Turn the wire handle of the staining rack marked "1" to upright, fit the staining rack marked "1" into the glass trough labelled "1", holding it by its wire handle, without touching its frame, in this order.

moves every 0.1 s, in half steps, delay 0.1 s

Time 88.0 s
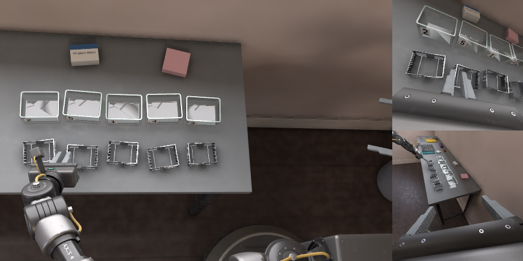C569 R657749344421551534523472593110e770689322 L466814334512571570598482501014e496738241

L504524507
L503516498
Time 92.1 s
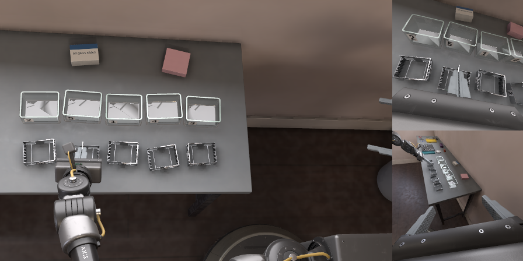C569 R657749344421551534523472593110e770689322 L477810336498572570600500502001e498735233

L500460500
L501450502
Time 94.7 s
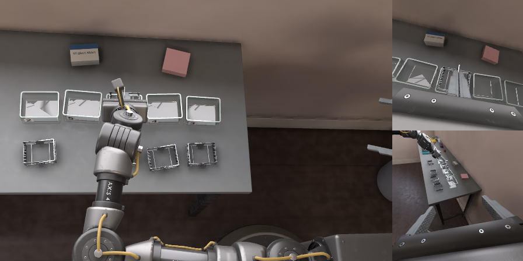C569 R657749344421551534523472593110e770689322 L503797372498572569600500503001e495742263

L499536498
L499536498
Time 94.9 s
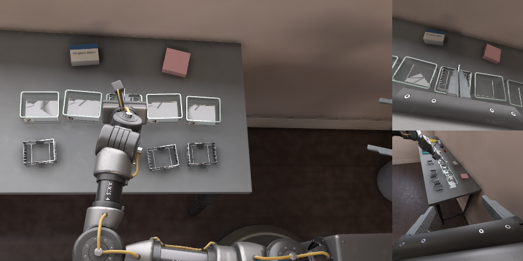C569 R657749344421551534523472593110e770689322 L503801372498572569600500503001e495743263

L499534498
L502530499
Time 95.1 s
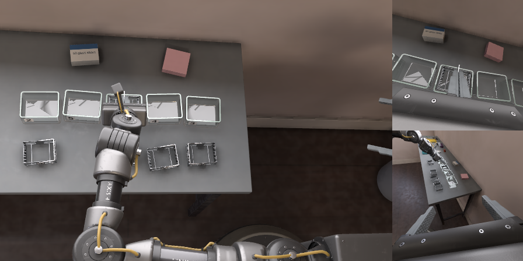C569 R657749344421551534523472593110e770689322 L503804372498572569600500503001e495744263

L502524499
L500518500
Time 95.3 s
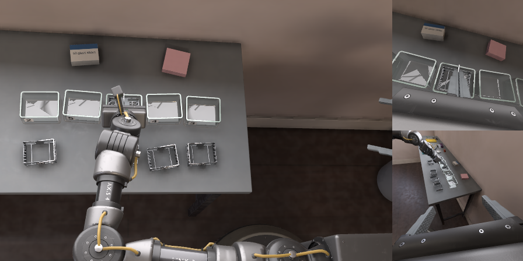C569 R657749344421551534523472593110e770689322 L503807372498572569600500503001e495744263

L500512500
L502506499
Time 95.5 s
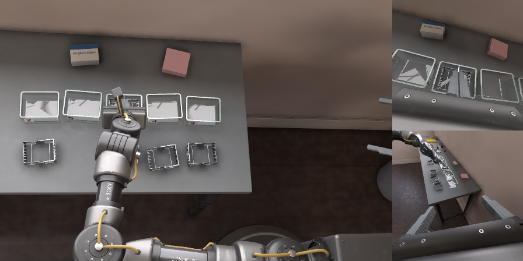C569 R657749344421551534523472593110e770689322 L503809372498572569600500503001e495745263

hold
hold
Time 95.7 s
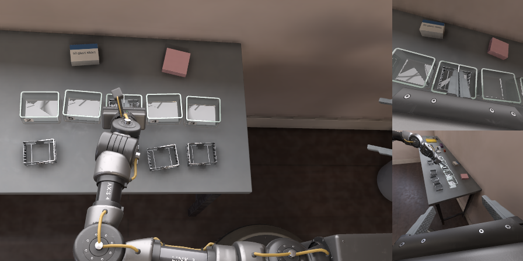C569 R657749344421551534523472593110e770689322 L503810372498572570600500503001e495745263

L500502500
hold
hold
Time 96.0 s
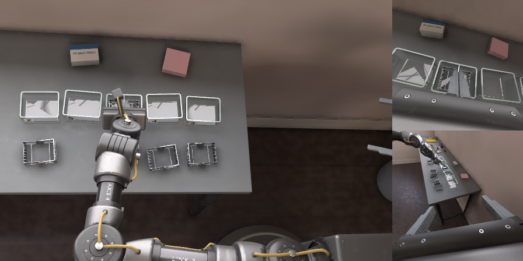C569 R657749344421551534523472593110e770689322 L503810372498572570600500503001e495745263

L500502500500500500521
hold
hold
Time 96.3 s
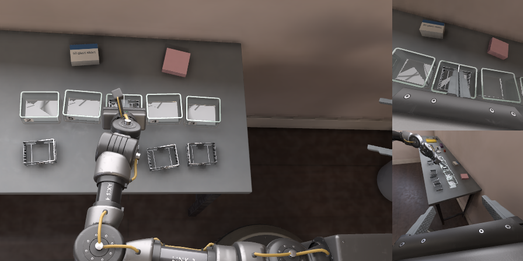C569 R657749344421551534523472593110e770689322 L503810372498572570600500503001e495745263

hold
hold
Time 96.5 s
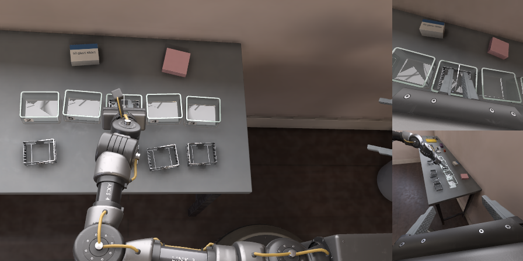C569 R657749344421551534523472593110e770689322 L503810372498572570600500503021e495745263

hold
L500492500
L500482500
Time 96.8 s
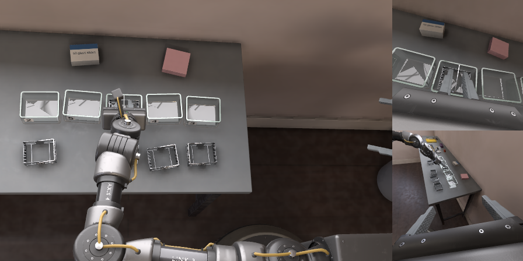C569 R657749344421551534523472593110e770689322 L503810372498572570600500503021e495745263

L501468497
L502452492
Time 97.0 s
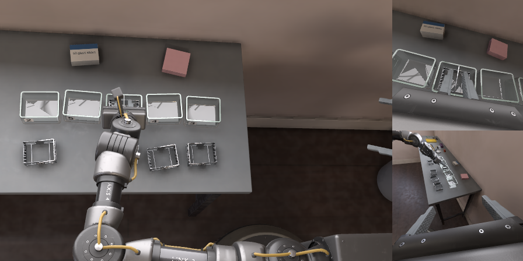C569 R657749344421551534523472593110e770689322 L503808372498572570600500503021e495744263

L502438480500500500540
L500430465498500501540
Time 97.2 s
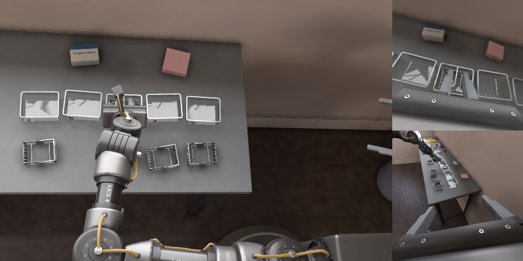C569 R657749344421551534523472593110e770689322 L504800370498572570600500503022e495742260

L501426451498500501540
L501428439500500500540
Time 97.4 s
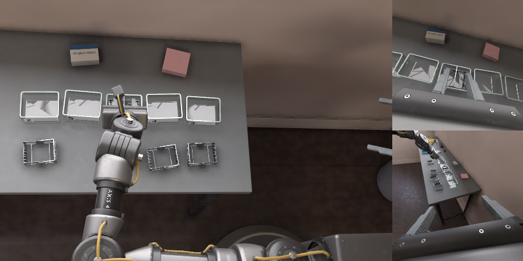C569 R657749344421551534523472593110e770689322 L504795367497572569600501503044e495741258

L502438436499500498540e502480436
L502452441499500498540e504488444
